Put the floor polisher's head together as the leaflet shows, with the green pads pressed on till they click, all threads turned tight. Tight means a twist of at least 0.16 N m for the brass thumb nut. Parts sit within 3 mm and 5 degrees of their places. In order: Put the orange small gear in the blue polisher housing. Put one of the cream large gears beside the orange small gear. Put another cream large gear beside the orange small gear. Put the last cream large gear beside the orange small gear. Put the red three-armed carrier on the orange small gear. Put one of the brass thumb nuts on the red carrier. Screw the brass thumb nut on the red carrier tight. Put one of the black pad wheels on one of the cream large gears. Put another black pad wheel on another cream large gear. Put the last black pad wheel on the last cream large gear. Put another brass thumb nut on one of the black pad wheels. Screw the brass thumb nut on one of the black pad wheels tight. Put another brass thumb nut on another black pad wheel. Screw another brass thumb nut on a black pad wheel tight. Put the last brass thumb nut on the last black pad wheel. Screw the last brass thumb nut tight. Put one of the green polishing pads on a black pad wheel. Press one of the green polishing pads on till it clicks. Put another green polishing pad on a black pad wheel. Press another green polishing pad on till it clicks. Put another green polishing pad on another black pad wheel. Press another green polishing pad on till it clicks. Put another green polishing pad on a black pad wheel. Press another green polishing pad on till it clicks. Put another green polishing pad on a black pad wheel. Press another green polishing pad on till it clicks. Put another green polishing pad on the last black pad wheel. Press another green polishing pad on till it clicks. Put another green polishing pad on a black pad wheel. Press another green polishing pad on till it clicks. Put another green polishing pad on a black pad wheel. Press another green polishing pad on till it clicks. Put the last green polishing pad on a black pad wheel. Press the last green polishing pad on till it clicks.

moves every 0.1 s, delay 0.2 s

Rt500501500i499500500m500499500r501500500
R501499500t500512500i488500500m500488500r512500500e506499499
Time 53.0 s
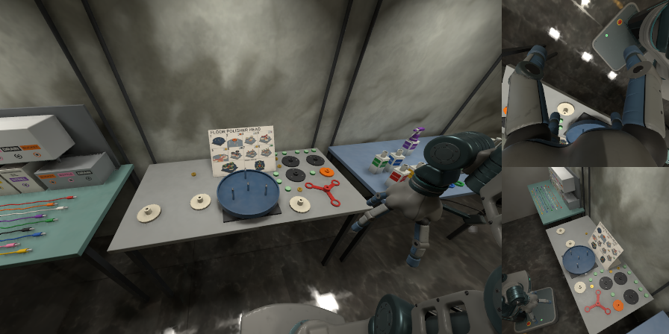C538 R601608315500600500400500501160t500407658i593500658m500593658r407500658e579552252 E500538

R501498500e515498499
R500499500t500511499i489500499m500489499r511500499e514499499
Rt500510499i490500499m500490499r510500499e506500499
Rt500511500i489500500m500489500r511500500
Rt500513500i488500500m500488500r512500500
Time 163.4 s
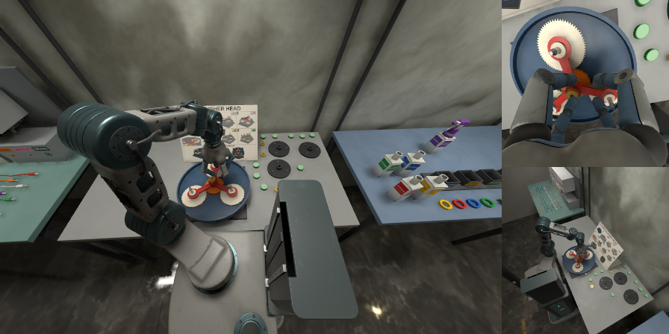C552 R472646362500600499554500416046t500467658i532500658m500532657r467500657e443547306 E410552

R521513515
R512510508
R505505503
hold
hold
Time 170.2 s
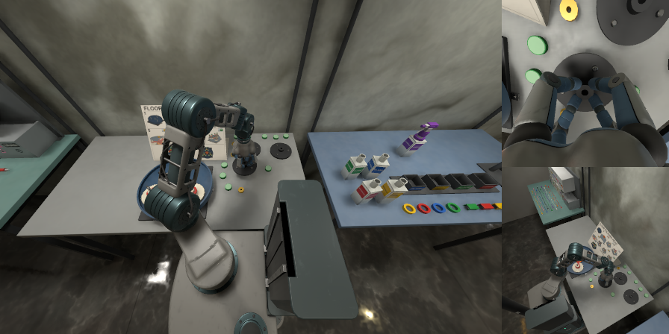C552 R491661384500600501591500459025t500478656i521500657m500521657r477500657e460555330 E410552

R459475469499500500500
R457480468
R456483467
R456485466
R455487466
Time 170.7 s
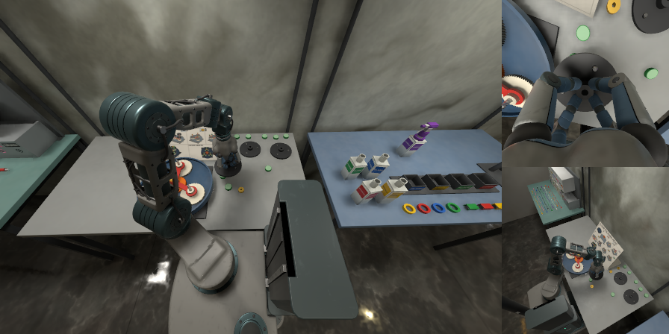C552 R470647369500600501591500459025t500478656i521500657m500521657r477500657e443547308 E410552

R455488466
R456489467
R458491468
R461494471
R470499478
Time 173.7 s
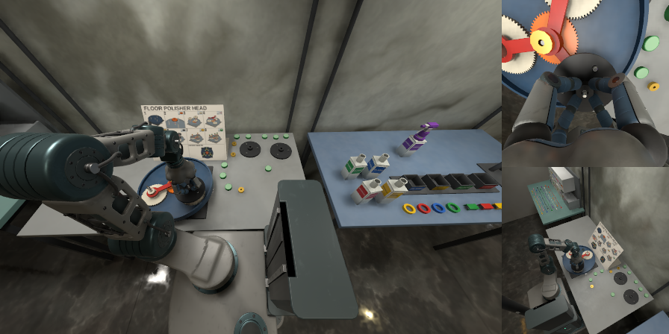C552 R435654343500600500594500465024t500478656i521500657m500521656r477500657e431546285 E410552

Rt500522488i463502476r536502477
Rt500517492i471502483m500475486r529502484
Rt500506497i490501495m500491496r510501495
Rt500499500i501500500m500501500r499500500
Rt500497500i503500500m500503500r497500500
Rt500495500i505500500m500505500r495500500
Rt500491500i511500499m500509500r492500500
Rt500493501
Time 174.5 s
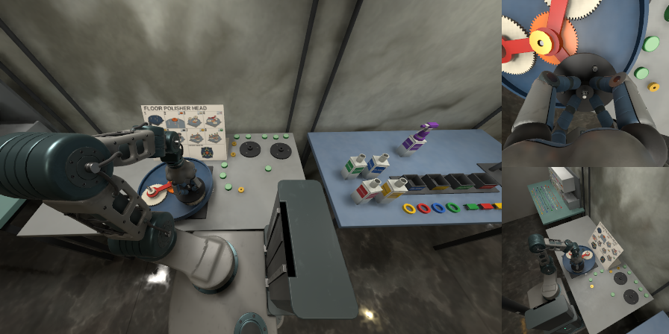C552 R435654343500600500594500465031t500474656i524500658m500525657r474500657e432546285 E410552

Rt500496501i506500500
R500498500
R500490500
R500482500500499500500
R502479503500498500500
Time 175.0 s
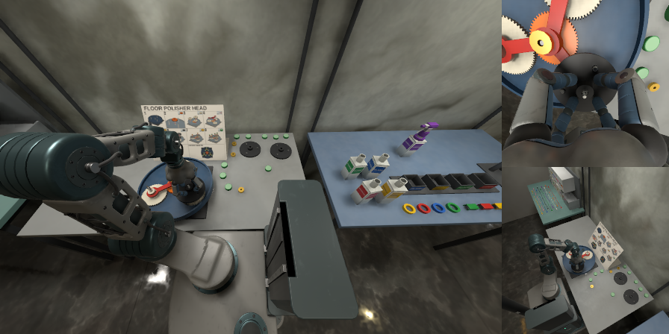C552 R435652343500600500594500465046t500467657i533500657m500532657r467500657e431546284 E410552

R506481507500496500500
R514488518500492500500
R522497527500488500500
R528502535500484500500
R530504539500482500500
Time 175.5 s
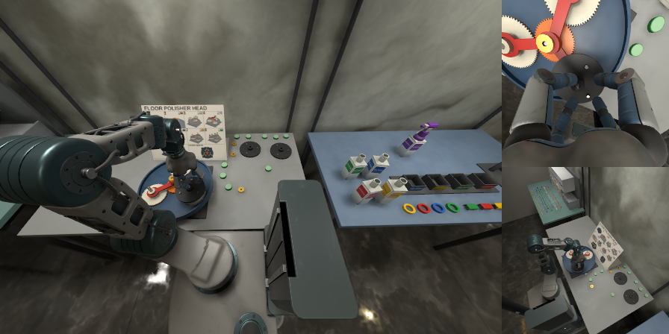C552 R440645350500600500597500476046t500467657i533500657m500532657r467500657e433546287 E410552

R532505540500481500500
R532506540500481500500
R532506540501482500500e515509540
R531506539501482500500e516511539
R530506538501481500500
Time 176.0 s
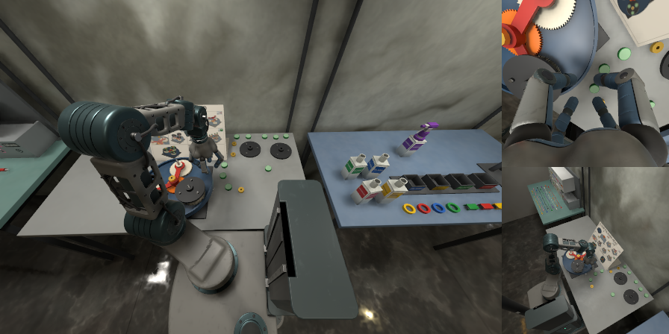C552 R457647371500600500599501510046t500467657i533500657m500532657r467500657e441548309 E410552

R532507540501481500500
R532507540501482500500
R531507539501482500500
R531507539501482500500
R532507540501482499500
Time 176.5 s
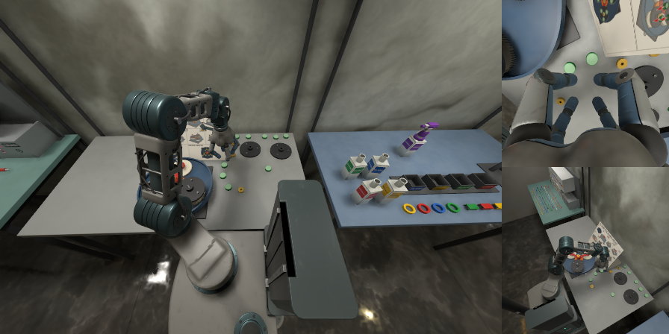C552 R474651392499600499590501543046t500467657i533500657m500532657r467500657e453555330 E410552

R531507539501481499500
R531507539501481500500
R531509539501482500500
R530512538501482500500
R526517534501483500500
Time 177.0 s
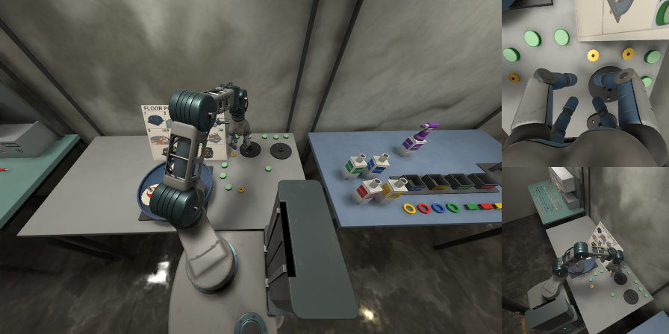C552 R491655413500600500570500571046t500467657i533500657m500533657r467500657e467566349 E410552

R523521528501484500500
R515522518501487500500
R506519509501492500500
R501511503501496500500
hold
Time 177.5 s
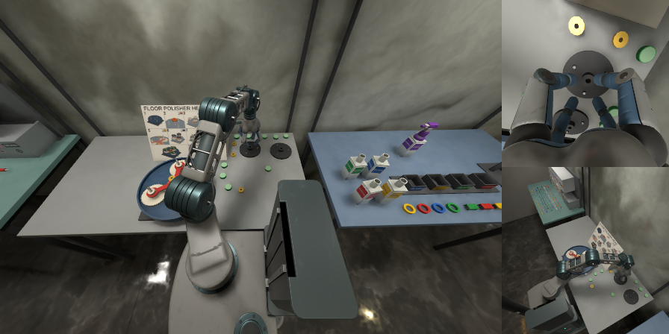C552 R501665425500600500550501587046t500467657i533500657m500533657r467500657e477578361 E410552

hold
hold
hold
hold
R500509502
R499518503
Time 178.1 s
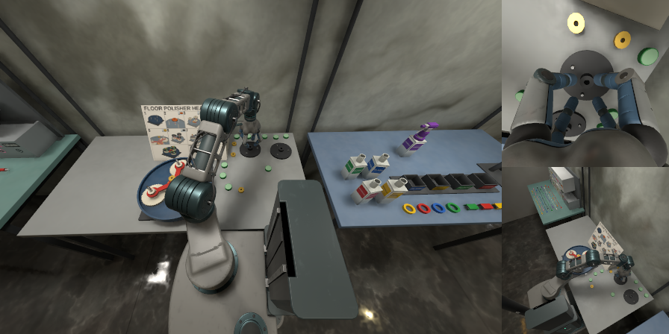C552 R501666425500600500548500588046t500467657i533500657m500533657r467500657e477578361 E410552

R499522503
R500520500
R501514499
R500509500
hold
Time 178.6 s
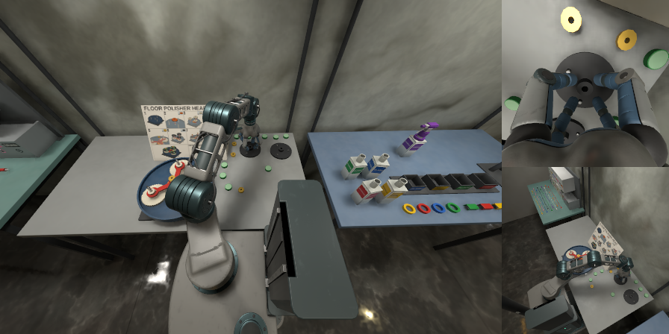C552 R501675426500600500548500587046t500467657i533500657m500533657r467500657e478583364 E410552

R500501500
hold
Rt500505500i495500500m500496500r505500500
hold
Rt500505500i495500500r505500500
Rt500505500i495500500m500496500r505500500
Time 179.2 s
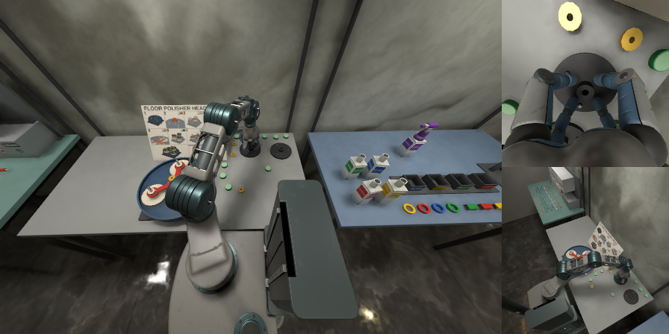C552 R501677426500600500548500587042t500470657i531500657m500531657r469500657e478583364 E410552

Rt500505500i495500500m500496500r505500500
Rt500505500i495500500r505500500
Rt500503500i495500500m500496500r505500500
Rt500499500i498500500m500496501r501500500
Rt500501499m500501500r502500499
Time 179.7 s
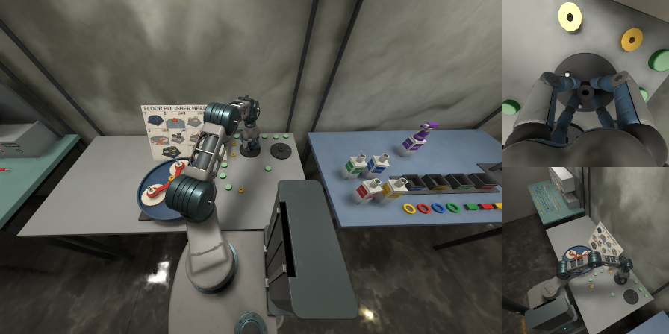C552 R501677426500600500548500587030t500477658i524500658m500525657r476500658e478583364 E410552

Rt500511495i485500493m500488494r515500493
Rt500520490i472500484m500475485r528500484
Rt500525486i464500476m500465478r537500476
Ri465500477r536500477
Rt500522488
Ri466500478
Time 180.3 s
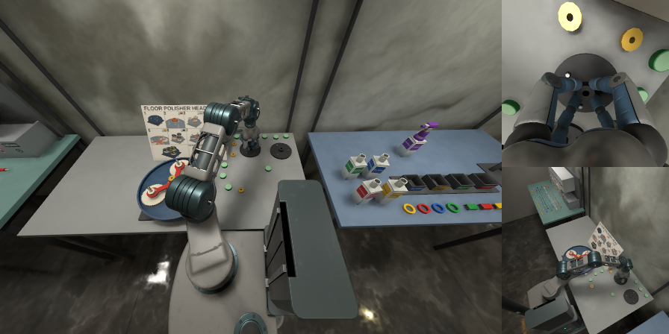C552 R501677426500600500548500587025t500479656i522500657m500524657r478500657e478583364 E410552

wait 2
R499490499
R498480497500501500500
R492471490500504500500
R485467481500506500500
R480466472500506500500
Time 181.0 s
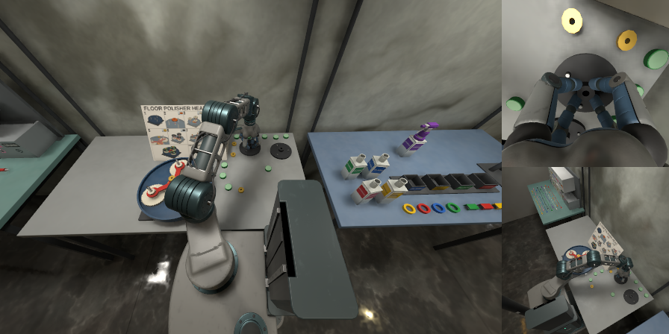C552 R500670424500600500551500586025t500479656i522500657m500524657r478500657e476579361 E410552

R479468465499506500500
R477471461499507500500
R474475461499507500500
R467479466499507500500
R460483472499507500500
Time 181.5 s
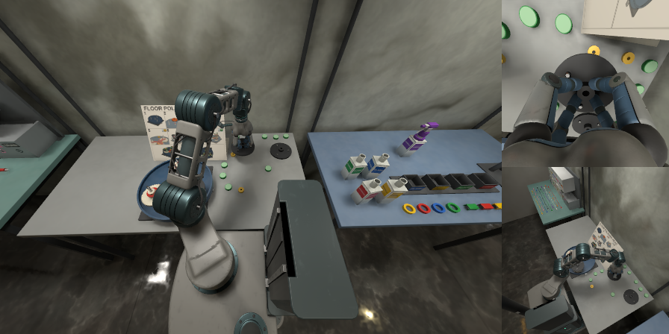C552 R488654407500600501561499579025t500479656i522500657m500524657r478500657e464562344 E410552

R454486476499507500500
R452488479499507500500
R452489482499507500500
R451490483500507500500
R451490484500507500500
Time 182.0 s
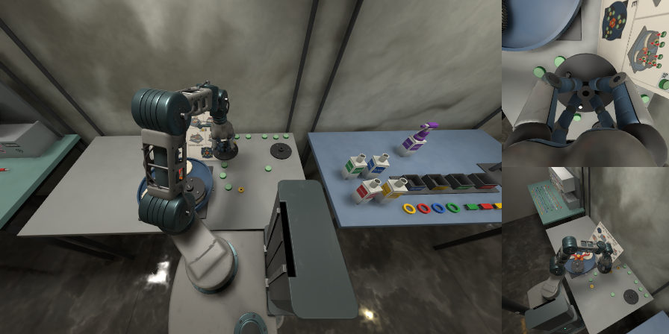C552 R464647394500600500571500571025t500479656i522500657m500524657r478500657e449554329 E410552

R450490484499507500500
R450491486499507500500
R450492486500506500500
R450492485500506501500
R450493486500507501500t500521489i466501478m500465478
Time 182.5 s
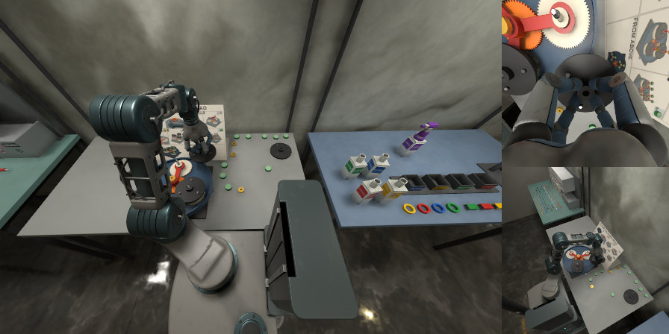C552 R438642386501600500579499561025t500479656i522500657m500524657r478500657e436552319 E410552

R453494488500507500500
R459497489500505500500
R469500492500504500500
R479502495500503501500
R490502497
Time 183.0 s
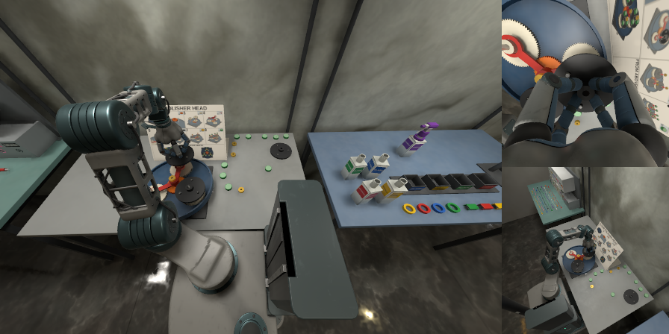C552 R415640380501600500585499552025t500479656i522500657m500524657r478500657e428552313 E410552

R497501499
hold
hold
hold
hold
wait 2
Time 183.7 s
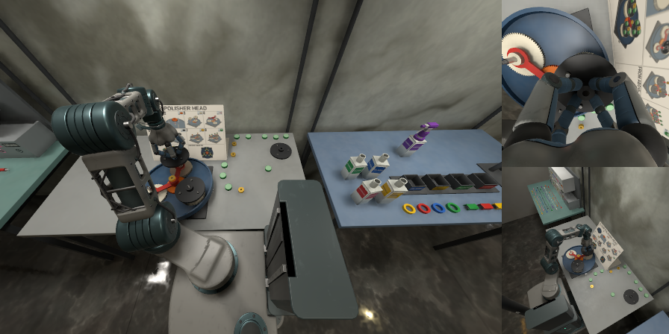C552 R412641380500600500586500551025t500479656i522500657m500524657r478500657e427552313 E410552

R500504499i466501478m499465477r535501477
R499509499i466501478r535501477
R499513499i466501478r535501477
R500515500i466501478r535501477
R501519500i466501478m499465477r535501477
R500522500i466501478m499465477r535501477
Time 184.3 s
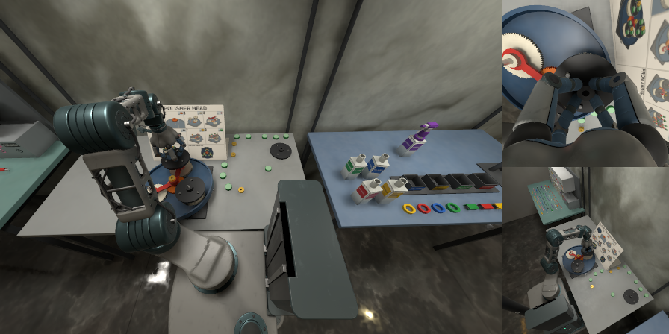C552 R412646379500600500586500551025t500479656i522500657m500524656r478500657e426553315 E410552

R500518500i466501478m499465477r535501478
R500511499i466501477r535501477
R500504500i466502477r535502477
R500501500t500520490i466502478m499465477r535502477
Ri466502478m499465477r535502477
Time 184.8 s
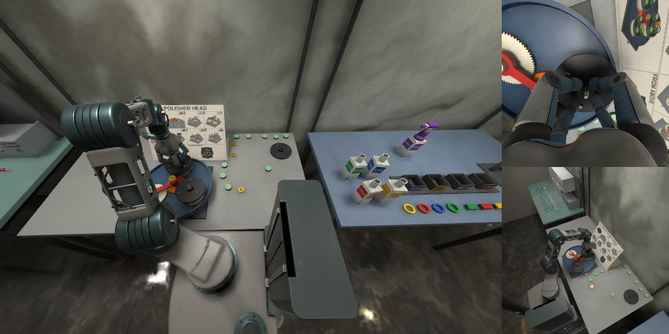C552 R412654380500600500586500551025t500479656i522500657m500524656r478500657e426554318 E410552

Ri466502478m499465477r535502477
Rt500516492i473501485m499472484r528501484
Rt500505498i490500496m500490496r510501496
Rt500499500i501500500m500501500r499500500
Rt500497500i503500500m500503500r497500500
R500501500t500495500i505500500m500505500r495500500
Rt500490500i509500500m500509500r491500500
hold
Ri507500500m500503500r493500500
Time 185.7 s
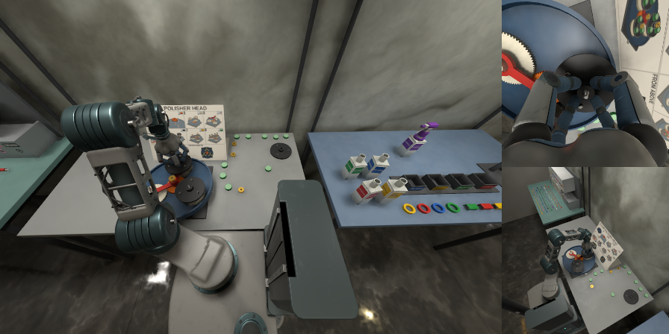C552 R412654380500600500586500551034t500475657i526500657m500528657r474500657e426554318 E410552

R500498500i502500500r495500500
R500490500t500499501r497500500
R500481500t500501500i495500499m500497499r504500499
R505477502500499500500t500506498i489500496m500491497r513500496
R512480504500498500500t500500501i501500500m500500501r502500500
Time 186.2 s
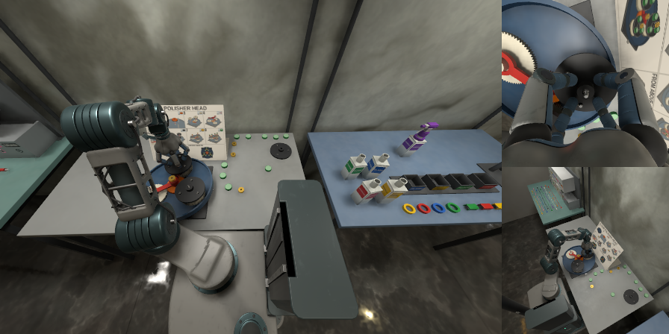C552 R412651379500600500586500551046t500467657i533500657m500533657r465500657e426553316 E410552

R525487508500496500500t500498501i504500501
R538493511499494500500
R548497515499494500500
R553499517500493500500
R554500516500492499500
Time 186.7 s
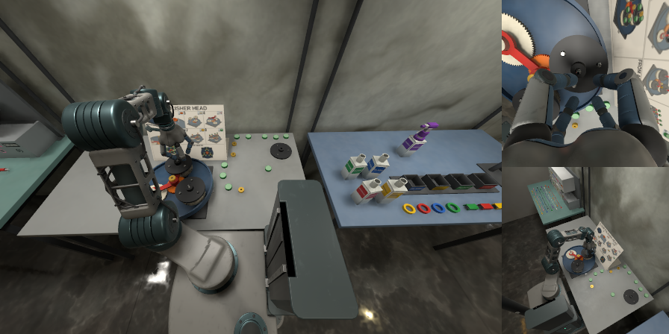C552 R424644383500600500582500557045t500467658i532500657m500532657r469500657e433552318 E410552

R554500516500492499500
R554501517500493500500
R554501517500493500500
R554502517500492500500
R553502516501492500500
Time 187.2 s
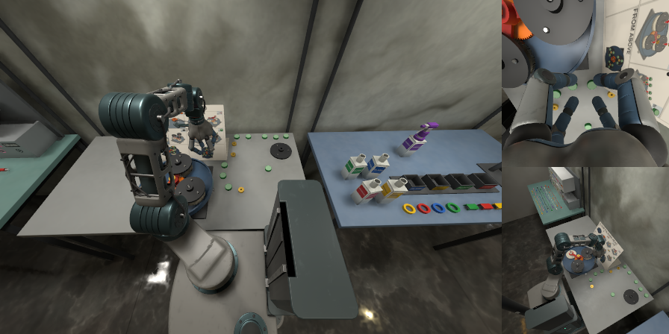C552 R453644392500600500574500568046t500467658i532500657m500532658r468500657e445553327 E410552

R554502516501493500500
R554502516500493499500
R554502517500492499500
R553503517500492500500
R554503516500493500500
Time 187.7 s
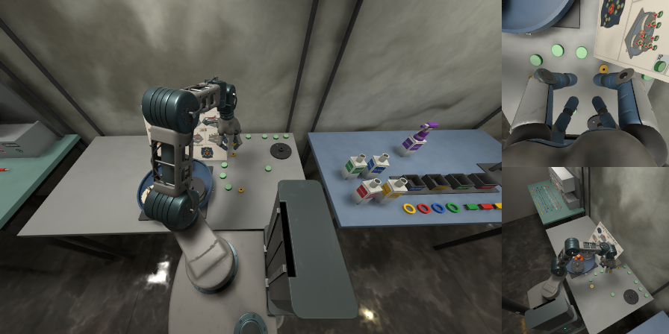C552 R482645400500600500563500578046t500467658i532500657m500532658r468500657e461557338 E410552

R554504517501493500500
R553506517501492500500
R552509517501492499500
R551513518501493499500
R551516518501493500500
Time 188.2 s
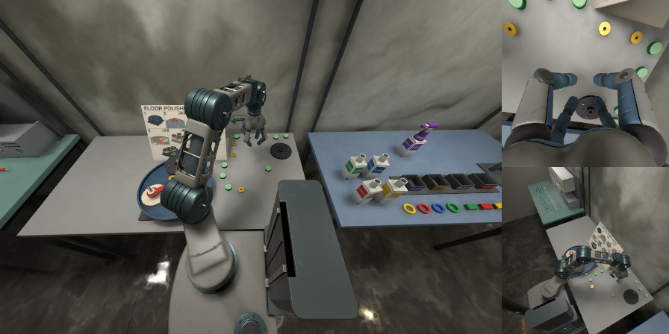C552 R511647409500600500551500586046t500467658i532500657m500532658r468500657e480565349 E410552

R551518518500492500500
R550519517500492500500
R544522515501493500500
R538525513501494499500
R524524509501495499500
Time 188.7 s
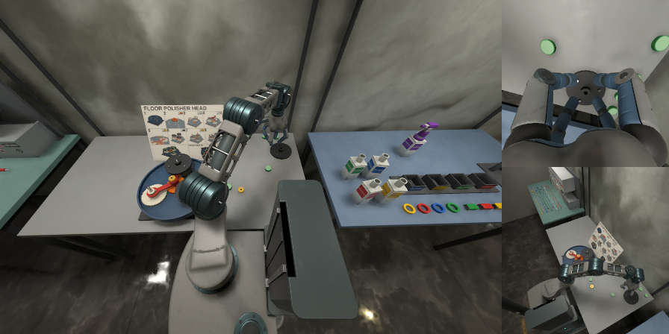C552 R538656418499600499538501592046t500467658i533500657m500532658r468500657e502581360 E410552

R511521505501497500500
R503512502501498500500
hold
hold
hold
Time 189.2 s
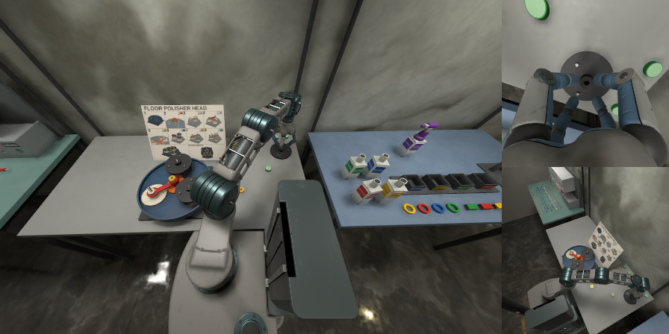C552 R547666422500600500532500595046t500467658i533500657m500532658r468500657e508589362 E410552

hold
hold
R500509502
R501518503
R501522502
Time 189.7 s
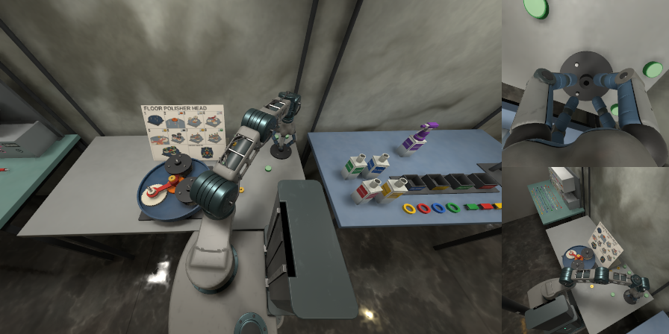C552 R547667422500600500532500595046t500467658i533500657m500532658r468500657e509590363 E410552

R500519501
R500514500
R500509500
hold
hold
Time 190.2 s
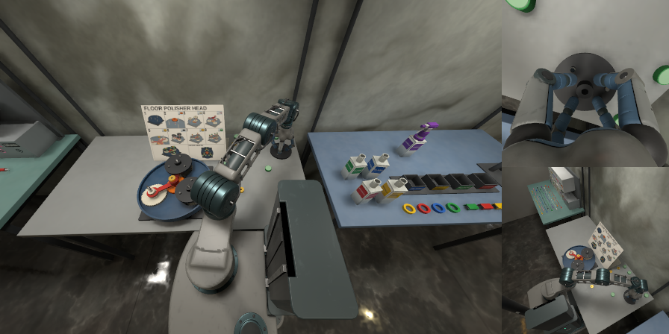C552 R547676422500600500532500595046t500467658i533500657m500532658r468500657e509594364 E410552

R500500500
Rt500505500i496500501m500495500r504500501
hold
Rt500505500i495500500m500494500r504500500
Rt500505500i494500500m500494500r506500500
Rt500505500i494500500m500494500r506500500
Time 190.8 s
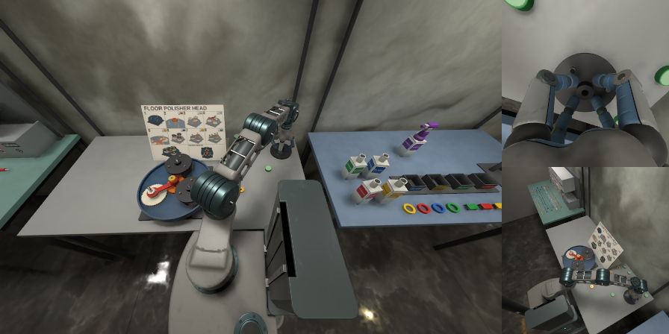C552 R547677423500600500532500595036t500472658i529500658m500527658r471500658e509594364 E410552

Rt500505500i494500500m500494500
Rt500505500i494500500m500499500r506500500
Rt500500499i494500499r501500499
Rt500509495i486500493m500485493r515500493
Rt500518490i474500484m500471483r528500484
Rt500519490i472500483m500470483r530500483
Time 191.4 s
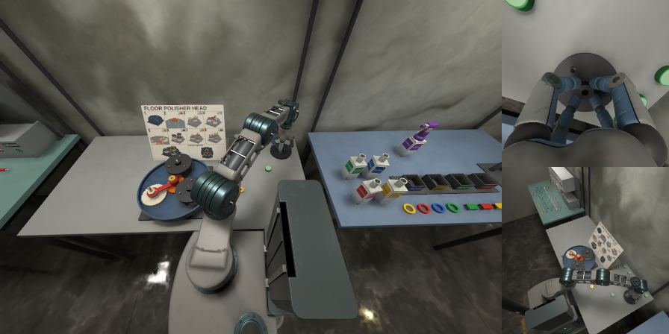C552 R547677423500600500532500595029t500476658i522500658m500524658r476500658e509594364 E410552

Rt500517492i475500486m500473485r527500485
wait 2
R499489499
R496479498500501500500
R485471493500502499500
R472470487500503500500t500518492i474500485m500472484r529500484
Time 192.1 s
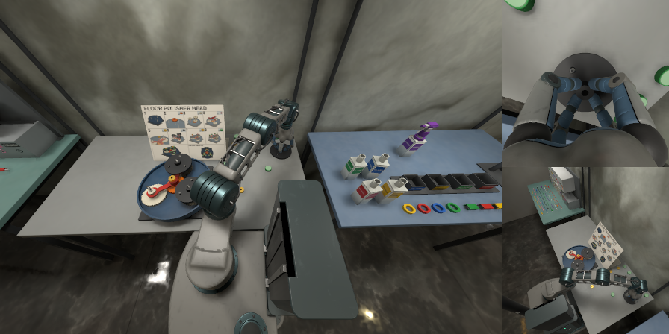C552 R547674422500600500532500595025t500478656i521500657m500522657r477500657e508591363 E410552

R461472482500503500500t500520490i470500482m500468481r532500481
R455477479500504500500t500522488i467500479m500465478r535500478
R451483478499504500500t500523487i466500477m500464476r536500476
R450486477499504500500
R450488477499504500500
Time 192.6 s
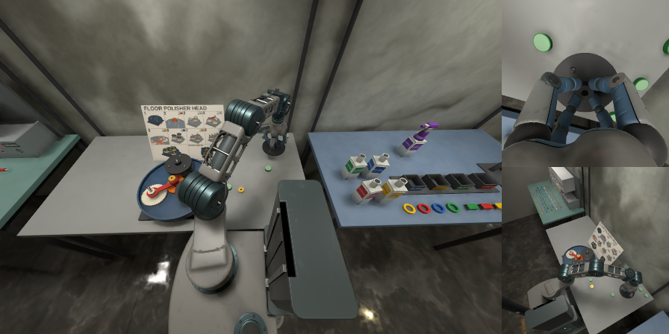C552 R529661414500600501538499593024t500478657i521500657m500522657r478500657e490573355 E410552

R450488477499504500500
R450489476499503500500
R451491474499503501500
R451491473499504501500
R452491473499504500500
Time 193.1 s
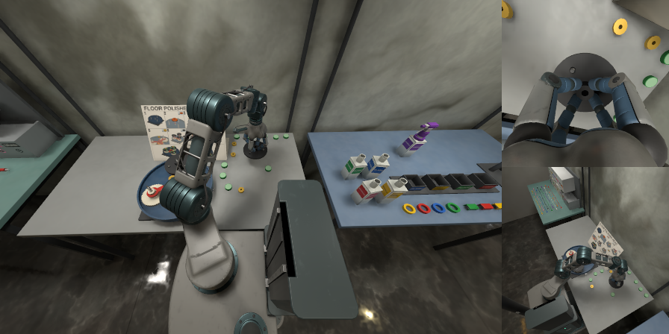C552 R502655402501600501544499590024t500478656i521500657m500522657r478500657e469560342 E410552

R451492473499503500500
R451492474500503500500
R452492474500504501500
R452491473499504501500
R452491473499504500500
